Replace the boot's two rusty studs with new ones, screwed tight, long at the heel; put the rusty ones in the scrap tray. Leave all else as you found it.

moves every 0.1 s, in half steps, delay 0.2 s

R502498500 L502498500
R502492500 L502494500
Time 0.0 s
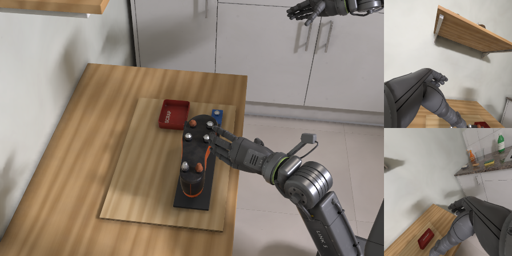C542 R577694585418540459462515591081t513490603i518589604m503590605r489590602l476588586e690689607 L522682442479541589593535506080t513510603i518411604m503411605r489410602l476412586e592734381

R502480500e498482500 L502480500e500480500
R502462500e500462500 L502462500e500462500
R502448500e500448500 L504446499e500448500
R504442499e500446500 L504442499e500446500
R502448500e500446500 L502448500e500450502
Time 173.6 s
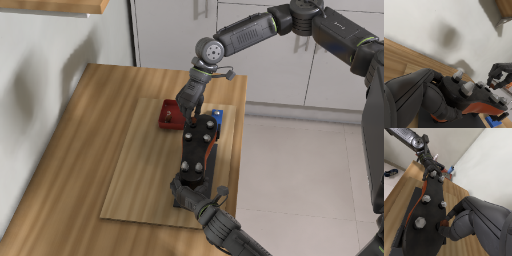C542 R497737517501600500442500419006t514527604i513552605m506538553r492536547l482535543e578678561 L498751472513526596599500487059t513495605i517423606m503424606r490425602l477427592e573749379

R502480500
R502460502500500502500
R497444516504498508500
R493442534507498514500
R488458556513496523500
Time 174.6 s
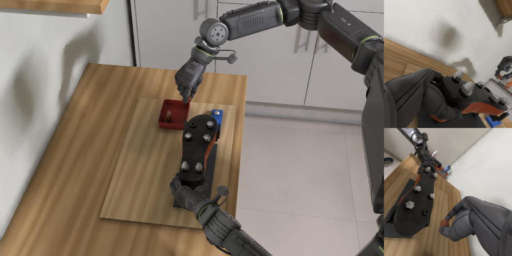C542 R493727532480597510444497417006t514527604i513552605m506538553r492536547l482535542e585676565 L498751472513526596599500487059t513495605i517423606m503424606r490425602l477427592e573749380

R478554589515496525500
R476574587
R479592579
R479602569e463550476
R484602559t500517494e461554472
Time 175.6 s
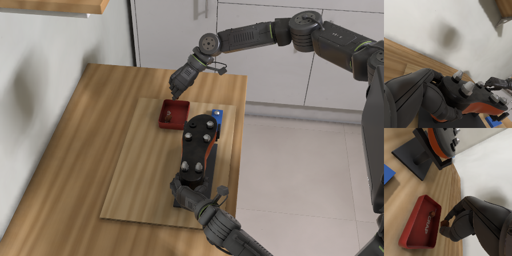C542 R483757565461590519447496415006t512527604i513552605m506538553r492536547l482535542e578694560 L498751472513526596599500487059t513495605i517423606m503424606r490425602l477427592e573749380

hold
hold
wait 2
R500496498
hold
hold
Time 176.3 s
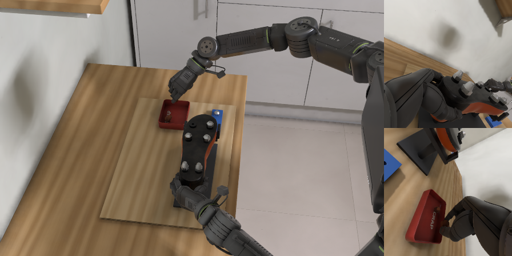C542 R483759566461590520447496415006t512527604i513552605m506538553r492536547l482535542e577695559 L498751472513526596599500487059t513495605i517423606m503424606r490425602l477427592e573749380

hold
R502510496
R502524496500502502500t503517493
R504538496
R504546496
R504542496502502500500
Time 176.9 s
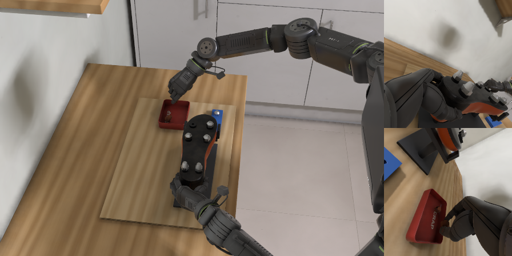C542 R483763566461590520447496416006t513527604i513552605m506538553r492536547l482535542e577698558 L498751472513526596599500487059t513495605i517423606m503424606r490425602l477427592e573749380

R504534496t501513496i502487496
R502518496t501504499i501495499
R502506498t500499500i500501500
Rt500499500i500501500
Rt500498500i500502500
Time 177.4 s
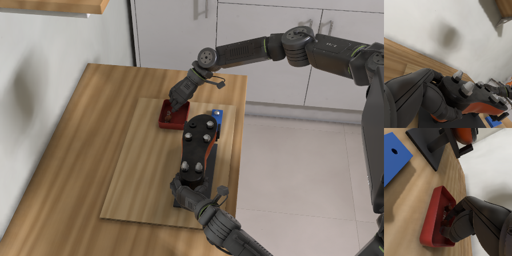C542 R483770566461590521446496416007t513526604i513553605m506538553r492536547l482535542e576702556 L498751472513526596599500487059t513495605i517423606m503424606r490425602l477427592e573749380

Rt500498500i500502500
Rt500496500i500504500
Rm500499502r500500501l500500501
Rm500499505r500500503l500499503
Rt500498501i500502500m500498506r500499503l500498505
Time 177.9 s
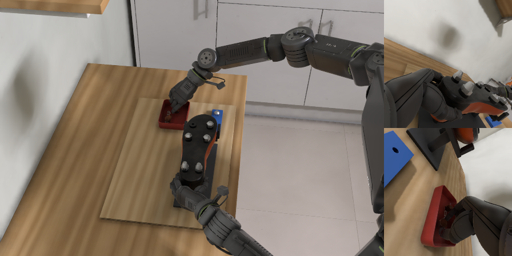C542 R483770566461590521446496416013t513522604i513557605m506538553r492536547l482535542e576702556 L498751472513526596599500487059t513495605i517423606m503424606r490425602l477427592e573749380

Rm500499506r500498505l500499503
Rm500500505r500499503
Rr500500503l500500501
Rr500500502
hold
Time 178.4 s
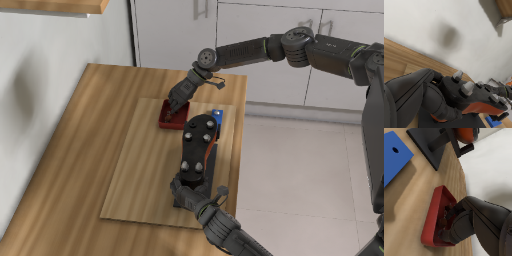C542 R483770566461590521446496416016t513520605i513559605m506536561r492534552l482533547e576702556 L498751472513526596599500487059t513495605i517423606m503424606r490425602l477427592e573749380

Rr500500502l501500501
R502494498i500499500l501500501
R502478498r500500501l500500501
R504458498500498500500l500500501
R516440497498494496500l500500501
R532434495496490492500e527454527
